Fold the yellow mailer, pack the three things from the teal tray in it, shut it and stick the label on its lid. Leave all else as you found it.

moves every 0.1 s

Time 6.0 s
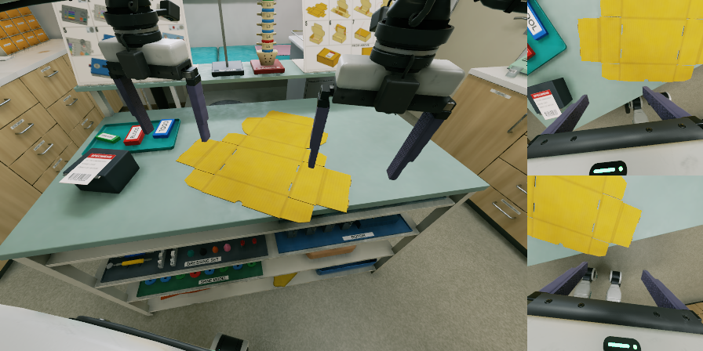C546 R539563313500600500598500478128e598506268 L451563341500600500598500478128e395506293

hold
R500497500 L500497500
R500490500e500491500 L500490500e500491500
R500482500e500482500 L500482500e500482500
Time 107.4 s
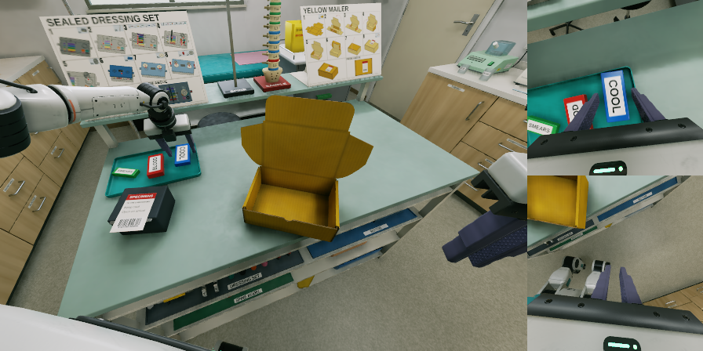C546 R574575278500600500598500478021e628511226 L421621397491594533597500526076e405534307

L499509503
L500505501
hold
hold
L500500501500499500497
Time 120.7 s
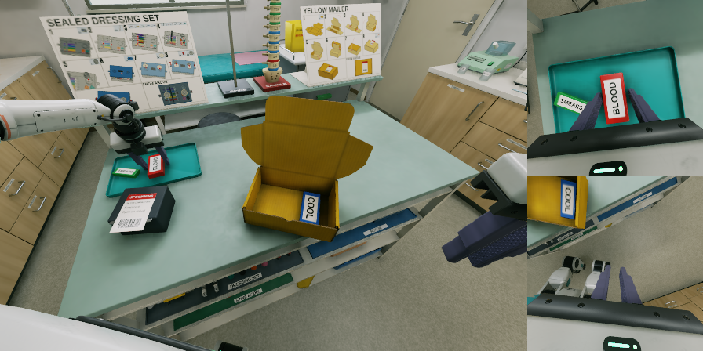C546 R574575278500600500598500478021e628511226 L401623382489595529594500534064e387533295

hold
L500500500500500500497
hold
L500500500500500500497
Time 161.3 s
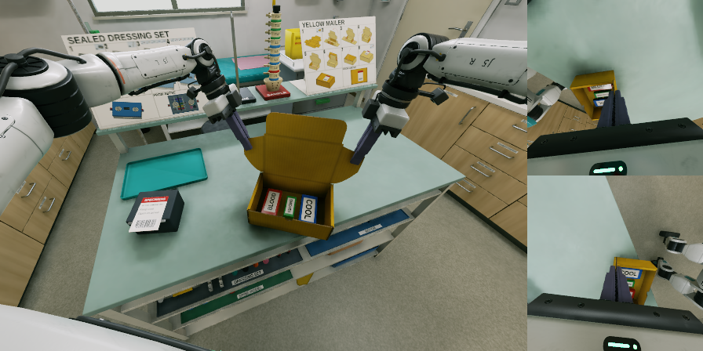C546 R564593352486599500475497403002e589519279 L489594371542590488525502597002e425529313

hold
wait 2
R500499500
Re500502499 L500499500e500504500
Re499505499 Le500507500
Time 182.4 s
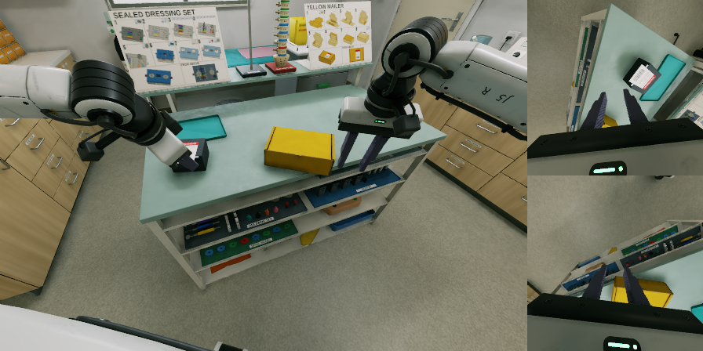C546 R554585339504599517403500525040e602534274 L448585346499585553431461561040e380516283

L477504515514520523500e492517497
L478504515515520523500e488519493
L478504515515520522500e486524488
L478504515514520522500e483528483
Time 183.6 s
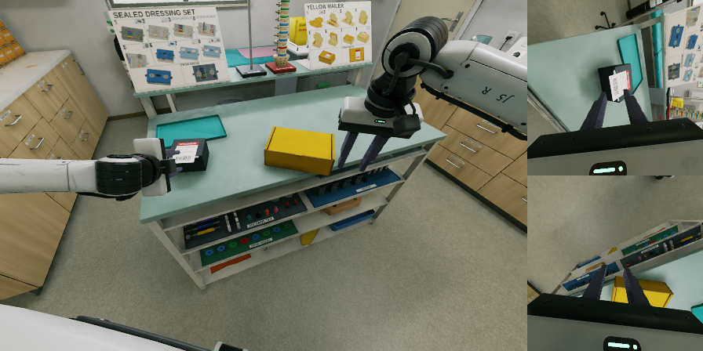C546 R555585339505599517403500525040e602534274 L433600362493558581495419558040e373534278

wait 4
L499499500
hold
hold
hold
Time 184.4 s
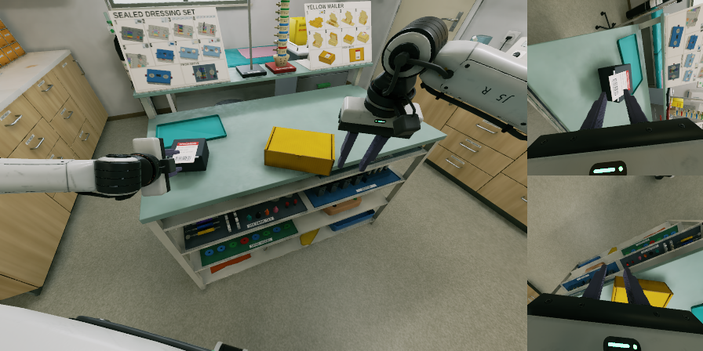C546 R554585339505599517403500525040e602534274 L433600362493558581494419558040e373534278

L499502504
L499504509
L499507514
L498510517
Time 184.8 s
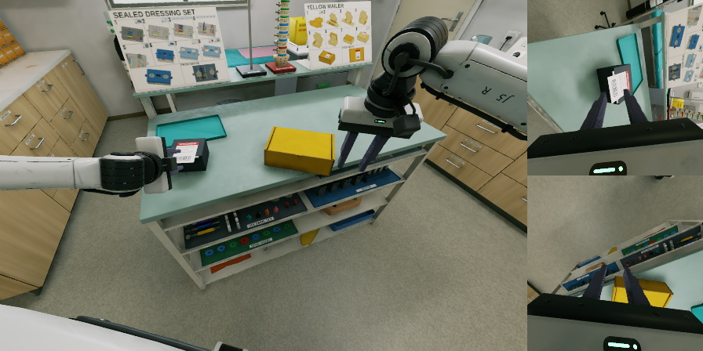C546 R554585339505599517403500525040e602534274 L432601366493559581494419558040e374534280

L498511517
L498510515
L499508511
L499505507
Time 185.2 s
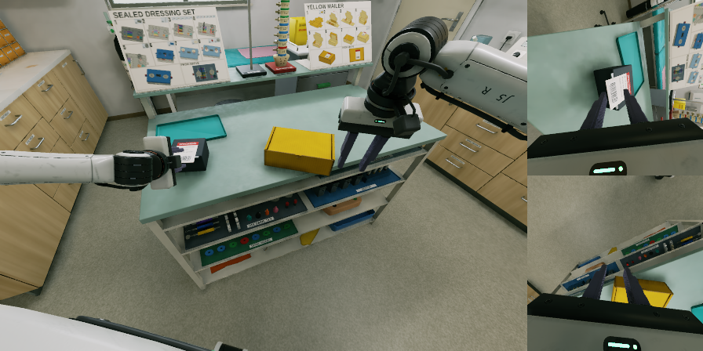C546 R554585339505599517403500525040e602534274 L431606372493559581494419558040e377535284

L500503504
hold
L500500500
L500500499500500500460
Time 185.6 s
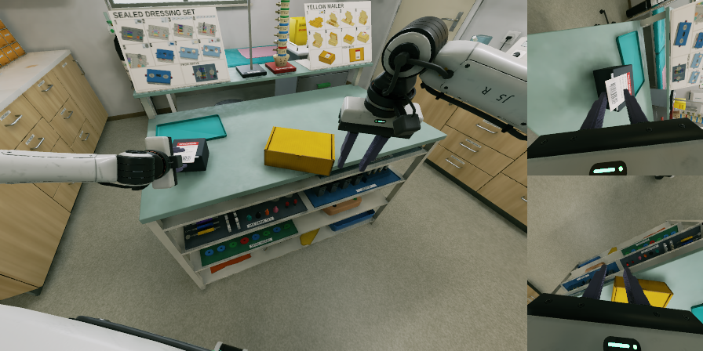C546 R555585339505599517403500525040e602534274 L431607373493558581494419558040e377535284

hold
L500500500
hold
hold
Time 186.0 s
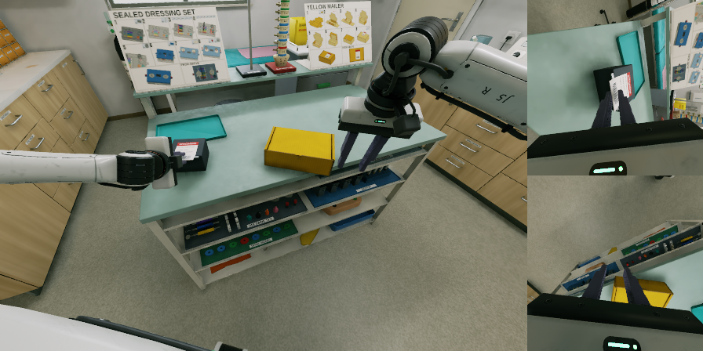C546 R555585339505599517403500525040e602534274 L431607373493559581494419558005e377535284

hold
hold
hold
L500502499
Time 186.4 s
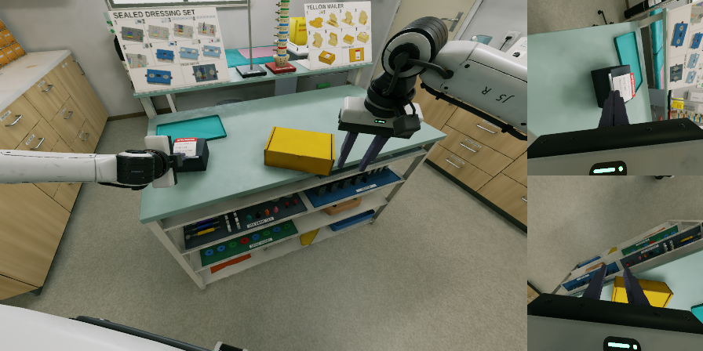C546 R554585339504599517403500525040e602534274 L431605374493557582495418557000e377535284

L500499501
L499493504
L499486508
L499482511
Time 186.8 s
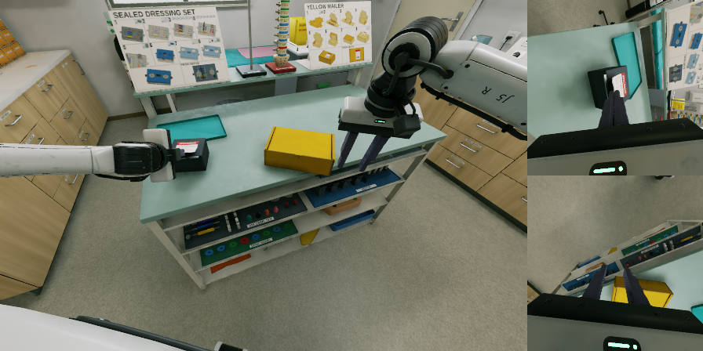C546 R555585339505599517403500525040e602534274 L431601376493558581494419558000e377534284

L499480514
L499481515
L499479516
L499477517
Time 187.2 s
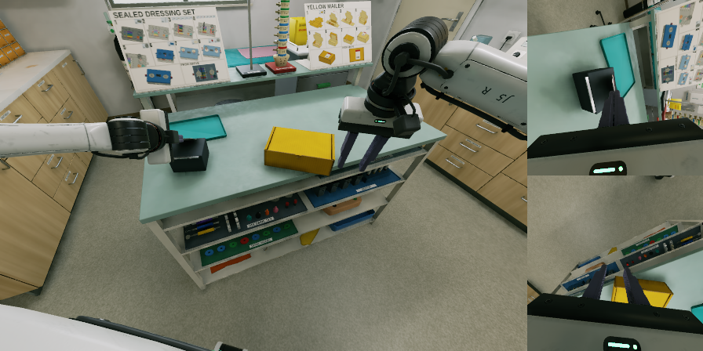C546 R555585339505599517403500525040e602534274 L431592383493559581494419558000e378531285

L498478517
L499482513
L499488509
L500494505
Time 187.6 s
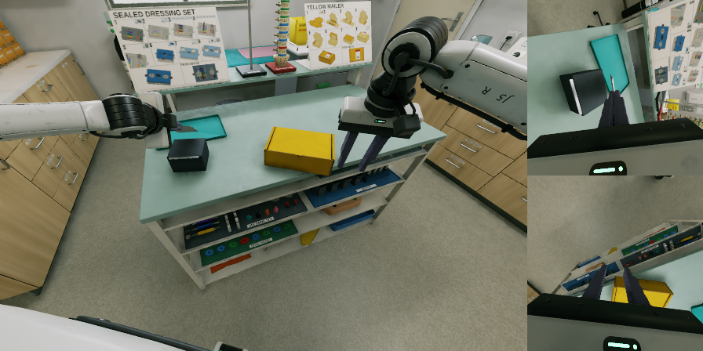C546 R554585339505599517403500525040e602534274 L430585388493559581494419558000e379529286

L500498501
hold
hold
hold
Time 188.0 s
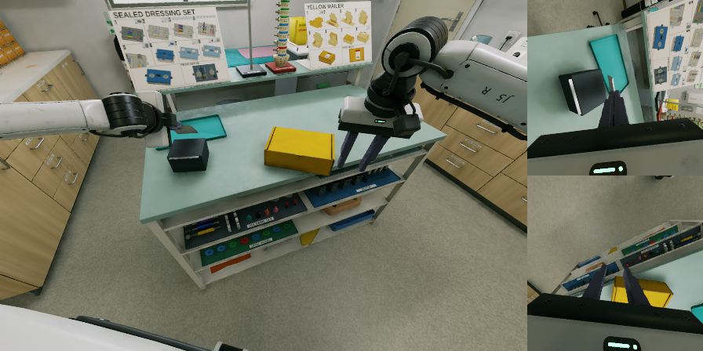C546 R554585339505599517403500525040e602534274 L430585388493559581494419558000e379529286

hold
hold
L500501500
hold
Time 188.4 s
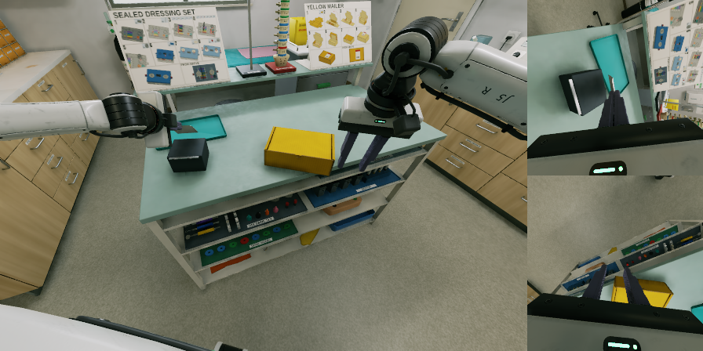C546 R555585339505599517403500525040e602534274 L430585388493559581494419558000e379529286

hold
hold
B504500500
B513500500
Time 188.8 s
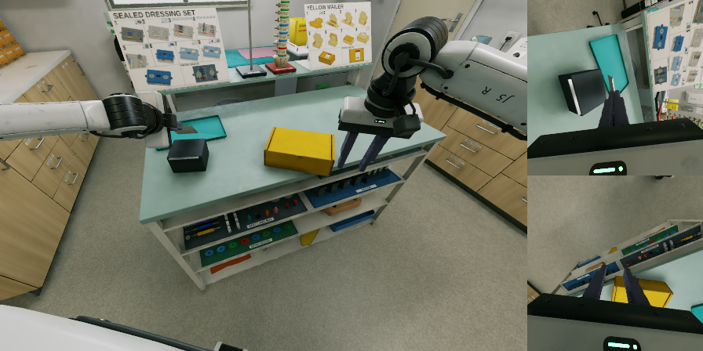C546 R555585339505598517403500525040e602534274 L430585388493558581494419558000e379529286

B526500500
L500502502 B539500500
B550500500
B557500500
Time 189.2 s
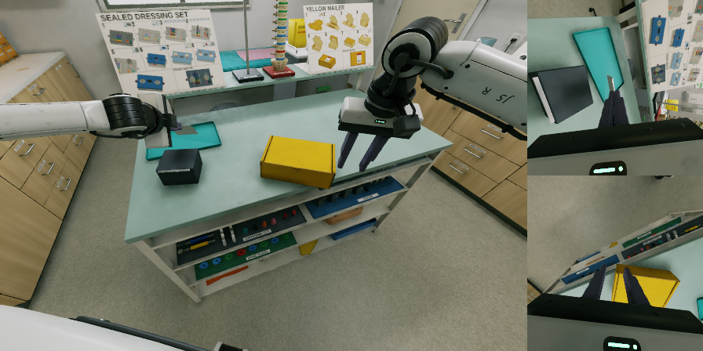C546 R555585339505598517403500525040e601534271 L430585388493558581494419558000e378529283

B560500500
B560500500
B557500500
B551500499
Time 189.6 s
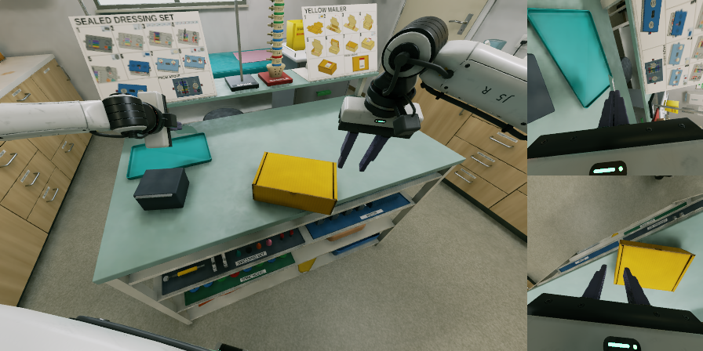C546 R554585338504599516403500525040e601534271 L430586388493559581494419558000e378529283

B542500499
B531500500
B518500500
hold
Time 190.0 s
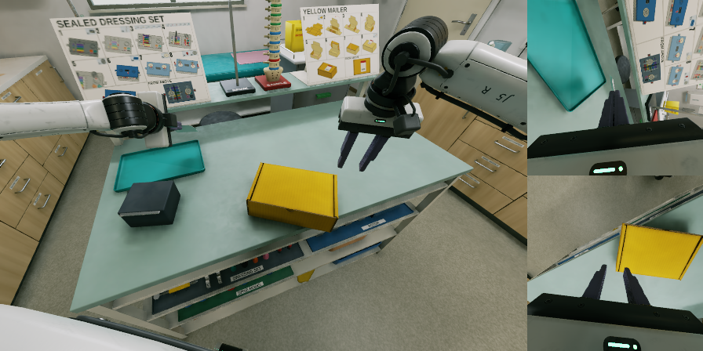C546 R554585338504599516403500525040e602534273 L430586388493559581494419559000e379529285

hold
hold
hold
hold
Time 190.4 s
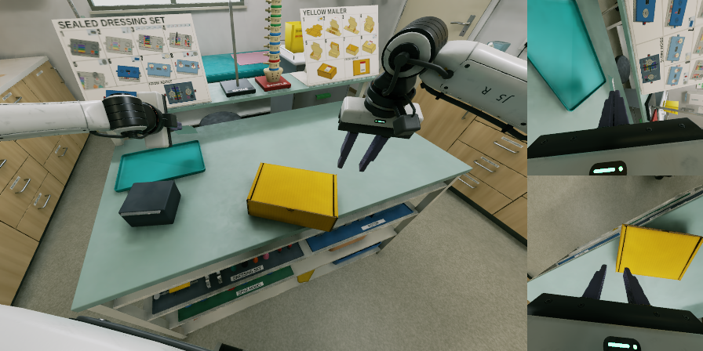C546 R554585339505599517403500525040e602534274 L430586388493559581494419558000e379529286

hold
hold
L509500497500502500500
R500500501 L519500492500504500500
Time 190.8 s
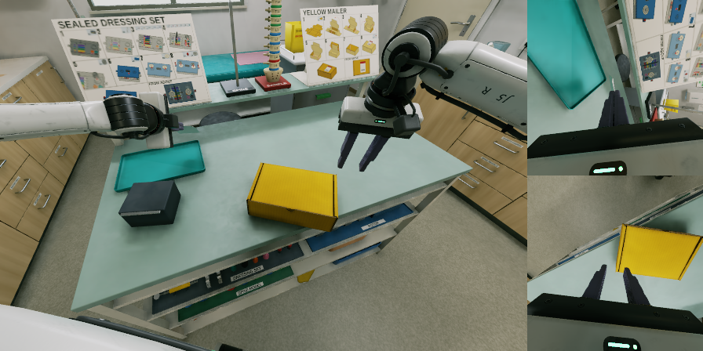C546 R555585339505599517403500525040e602534274 L433586387495559581496419558000e379529286

R501500501500499500500 L533499487501506500500
L544500483501508500500
L549500480500509500500e514495514
L550500480500510500500e514495514
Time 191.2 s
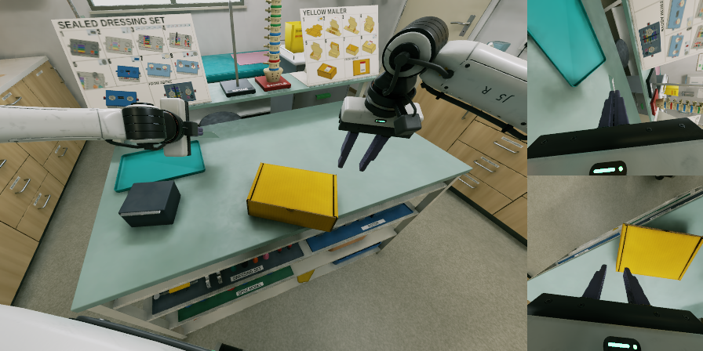C546 R555585339504599517403500524040e602534274 L452585379505558582503418558000e383528290

L550500480500510500500e516496515
L549501480500509500500e520496517
L549499480501509500500e521495517
L549499479502509499500
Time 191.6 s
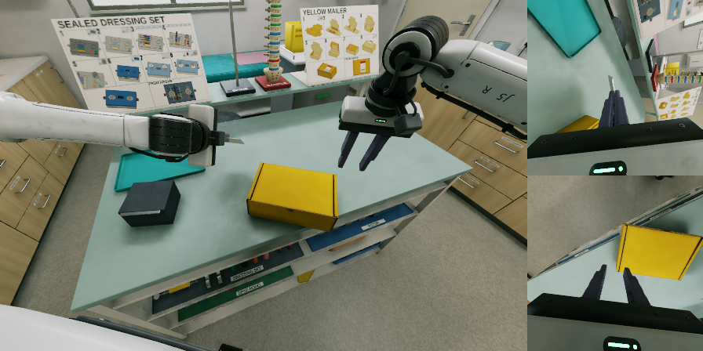C546 R555585339504599517403500524040e602534274 L474585370516557581511418556000e391526297

L546501475503506499500
L544502471504503499500
L543502469505501499500e540503523
L542502468505501499500e546504522
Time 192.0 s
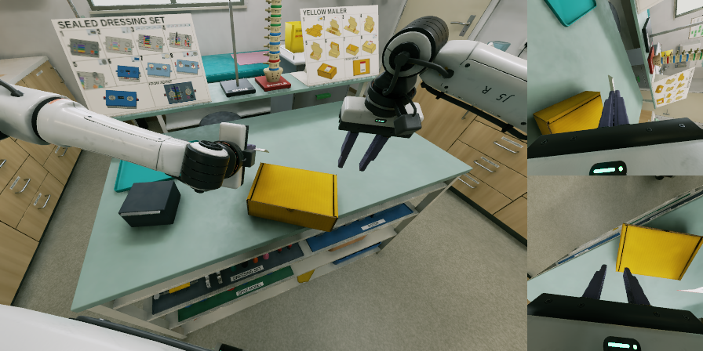C546 R555585339504599517403500524040e602534274 L493586357520551584512414550000e406528307

L542502468506501498500e551509519
L541503468506500498500
L541504469505500499500
L540503471504500499500e562498507
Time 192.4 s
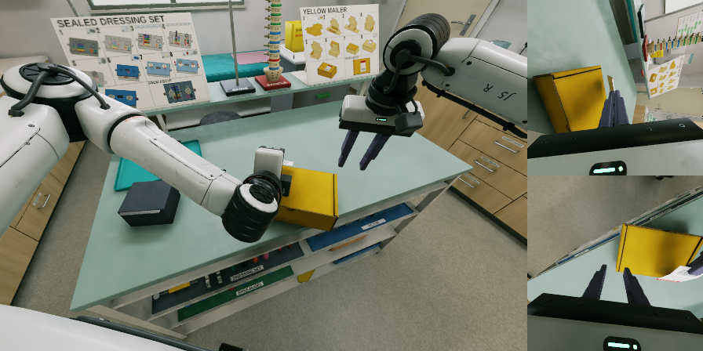C546 R555584339504599517403500524040e602534274 L511587343522544587510410543000e429532314

L536506475503500499500e563487500
L532507480e555485495
L524506486e540487493
L516503491e527488493
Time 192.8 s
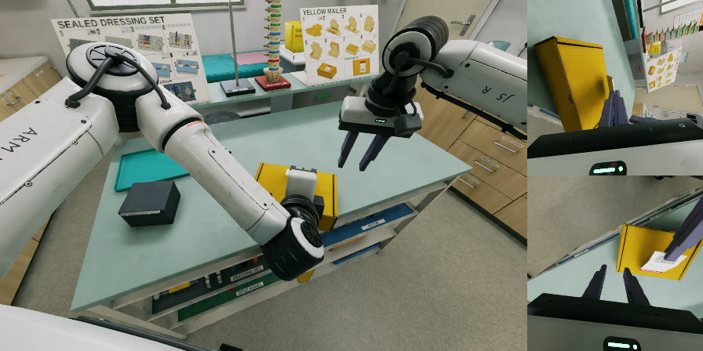C546 R555585339504599517403500524040e602534274 L524589335522541588509409540000e453526313

L508502495e514493496
hold
L500501500
hold
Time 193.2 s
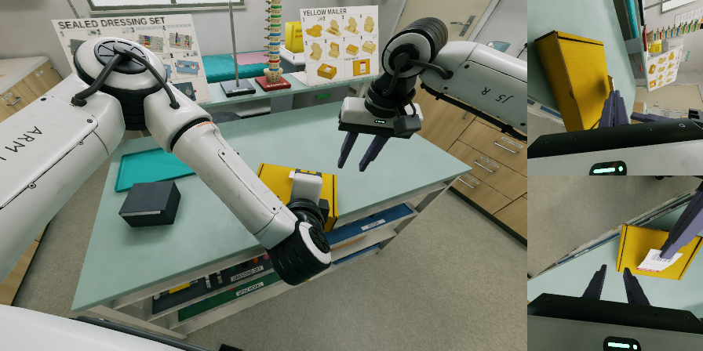C546 R555585339504599517403500524040e602534274 L525590334522542588509409541000e457525312

hold
hold
R499500500
L500499499
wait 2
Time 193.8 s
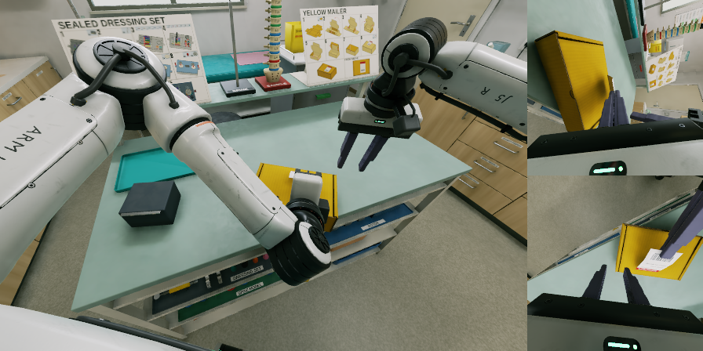C546 R554585339504599517403500524040e602534274 L525590334522542588509409541000e457525312

hold
R491504504499500500500 L500505500
R480509509498500501500 L500510499e507499498
R469516516497500501500 L499515498501500500500e515498495
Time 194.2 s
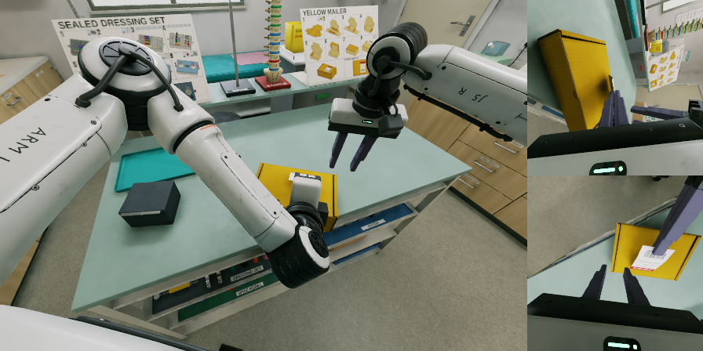C546 R549588342504599514403500524040e598534276 L525593334522541588509409540000e458525311

R461520519496500501500 L499518496503500500500e517505496
R460521518497500501500 L499519495506500499500e522511495
R464522515498500500500 L498518494509500498500e528512492
R474524509 L499516494510500497500e527517491
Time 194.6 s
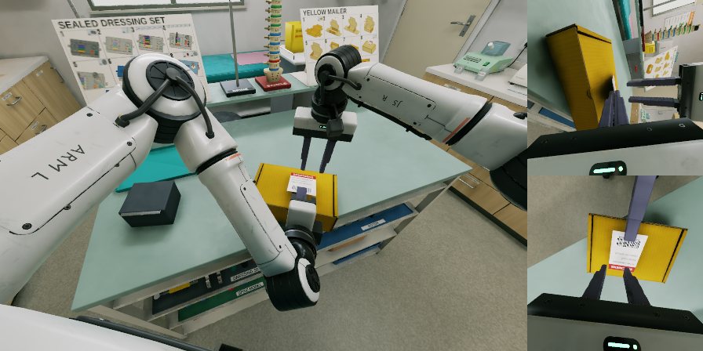C546 R532598349503600509403501524040e580538285 L525601331523531592507405530000e468528309

R482525505 L499514495509500498500
R491524503 L499508497506500499500
R498523501
R500519500
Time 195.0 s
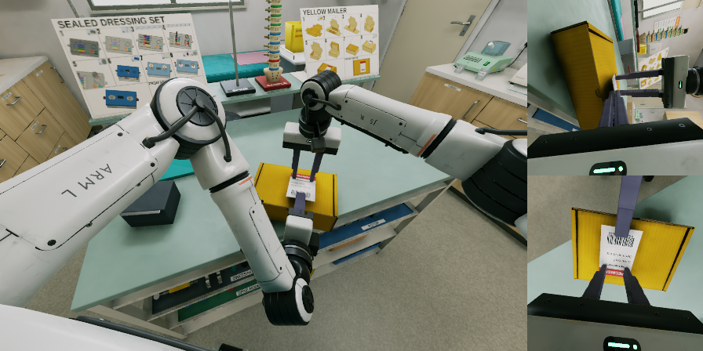C546 R529608350503600509403501524040e575542286 L524604330524524594506403523000e474534306

R500514500 L500500500
hold
hold
hold
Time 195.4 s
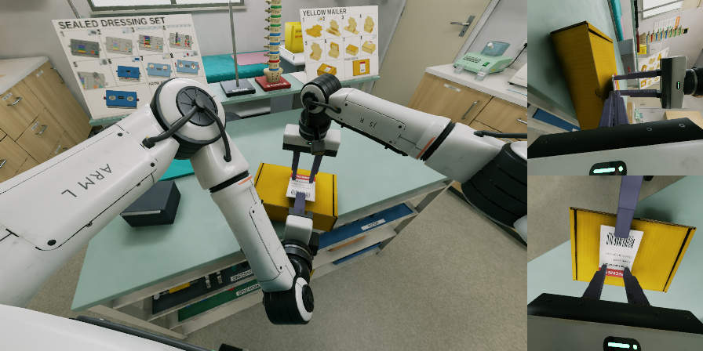C546 R529608350503599510403500524039e576543286 L524604330523524594506403523000e473534307

R500510500 L500500500500500500513
hold
hold
hold
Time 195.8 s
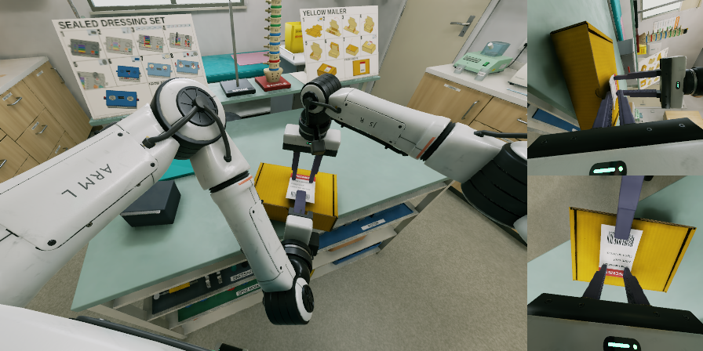C546 R529608350503599510403500524039e576543286 L524603330523524594506403523013e474534307

L500500500
L500499500
L500499499
L499498497
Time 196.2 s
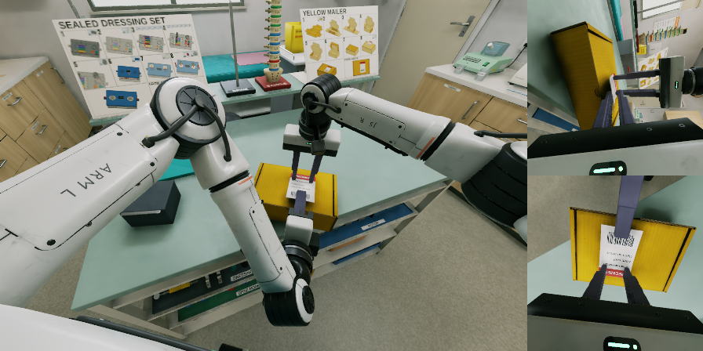C546 R529608350503599510403500524039e576543286 L524603330523524594506403523013e474534307

L497497492
R500504500 L495495487499500500500
R500498498 L491494485497499500500
R498492491 L482492492492499502500e488476504
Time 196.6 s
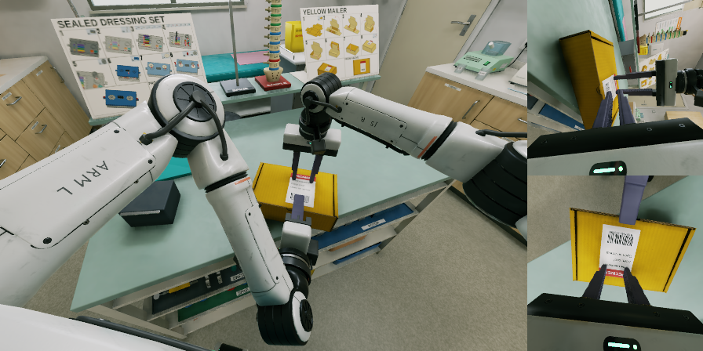C546 R529607349503600509403501524040e576543286 L521600324523528593506404527013e473533306

R496487484 L472490501487500504500e472457507
R495495481 L467489507484500504500
R495507482 L464490511482500504500
R497515488 L460491516483500504500e421468504
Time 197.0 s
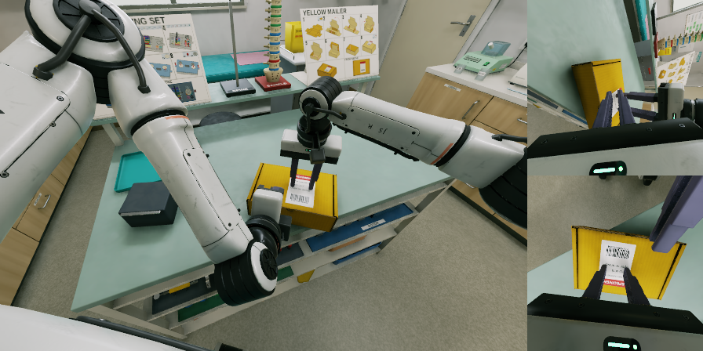C546 R527607341503599510403500524040e580543284 L506596328521551583512414550013e454515310

R499514495 L456492519484500504500
R500510499 L454493521484499504500
R500508499 L454493523484499504500e412493477
R500503498 L454493524484500504500e413511472
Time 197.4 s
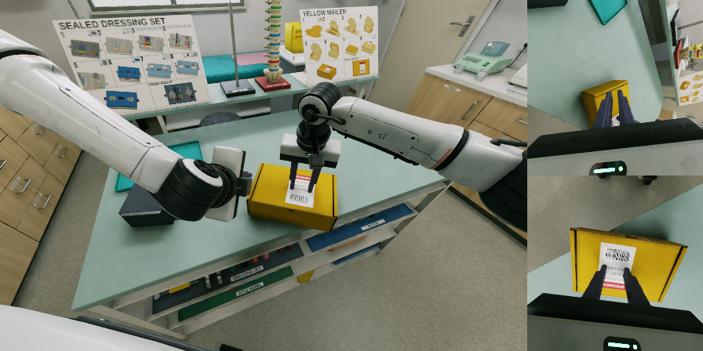C546 R527608341503599510403500524040e581544284 L486593337516571569517429569013e416507305

R499497496 L454493523485500503500e428515469
R498490490 L463493518489500503500e451513475
R497487484 L474495512492500502500e471512484
R496496481 L486498507495500502500e487508493
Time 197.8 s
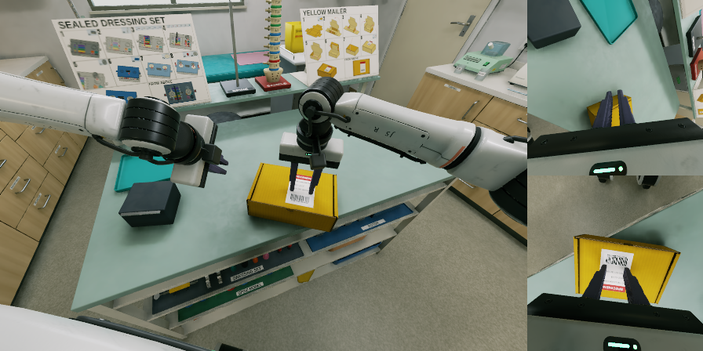C546 R526605336503599510403500524040e583543284 L472590344515581556519442579013e392513294

R495507482 Le497503499
R497514488
R499515495
R500510498
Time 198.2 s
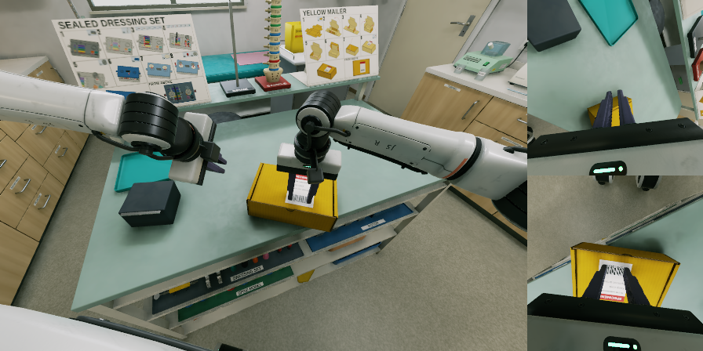C546 R524609332503599510403500524040e585545283 L471590344514582556519442579013e391514294

R500508499
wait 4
L500501501
hold
hold
hold
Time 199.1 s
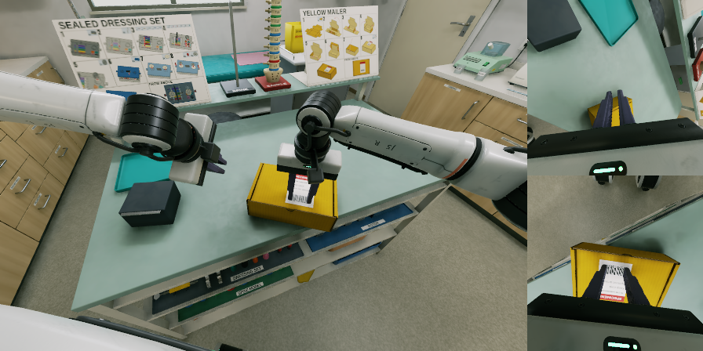C546 R524609332503599510403500524040e585545283 L471590344514582556519442579013e391514294

R500500499500500500530 L494495495495500501540
R501491498 L487489489489500503540
R508477495 L480481482482500504540
R517469492 L477477476478500505540
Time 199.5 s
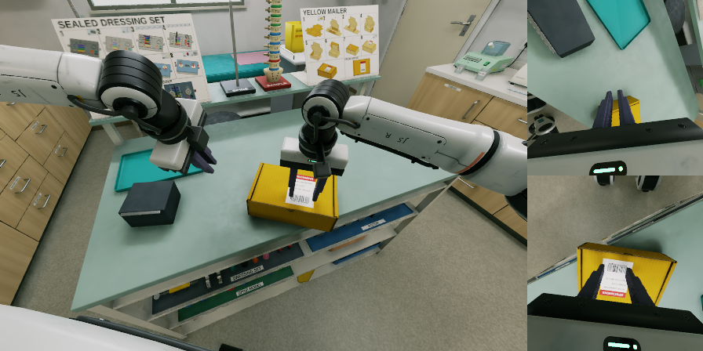C546 R527602330503599510403500524061e587543282 L465584338510592539521460589021e388511289

R530472485 L483482481482500504540
R540478480 L491491490490500503538
R545480477 L497497496496500502500
R545480476
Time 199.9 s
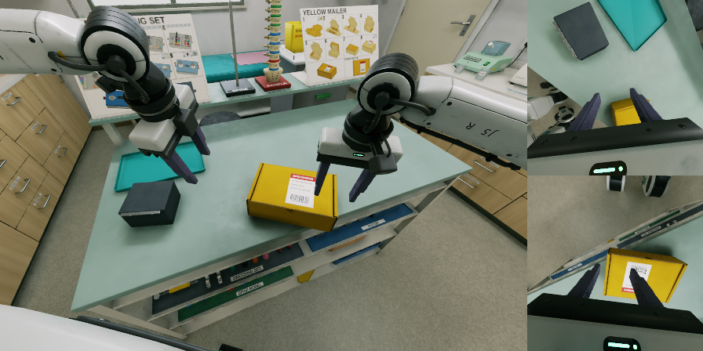C546 R544592321502599511403500524070e602538274 L461580334506596526523474594070e387509288

R545481476
R545481477 L499500500
R545481477
R543482477 L500500500
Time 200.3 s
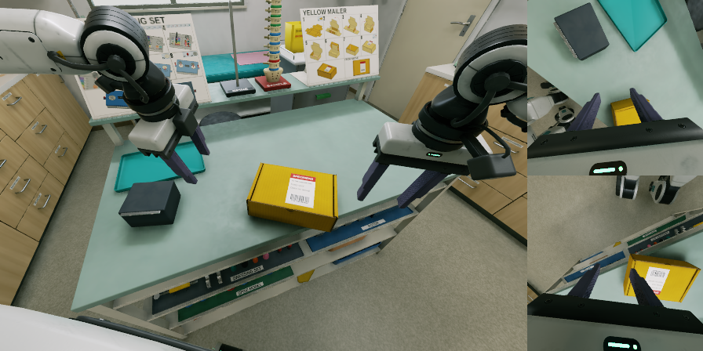C546 R564583310502599511403500524070e617536259 L461580334506596526523474594070e387509288

R534486482
R523490489
R511495495
hold
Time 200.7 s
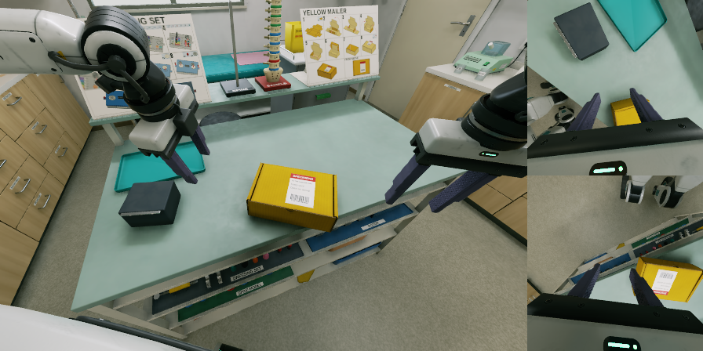C546 R572580306502599511403500524070e623535250 L461580334506596526523473594070e387509288

hold
hold
hold
hold
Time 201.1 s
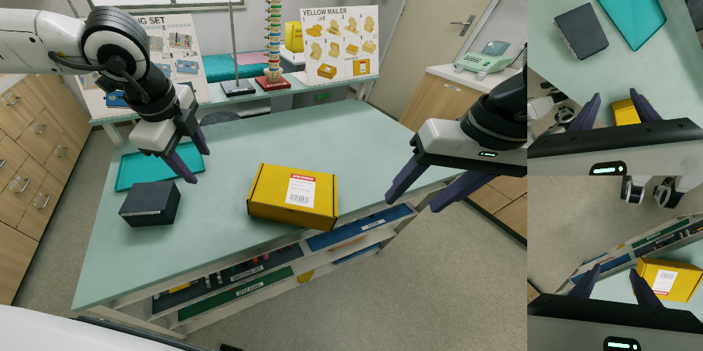C546 R572580306503599510403500524070e623535250 L461580334506596526523473594070e387509288

hold
hold
hold
hold
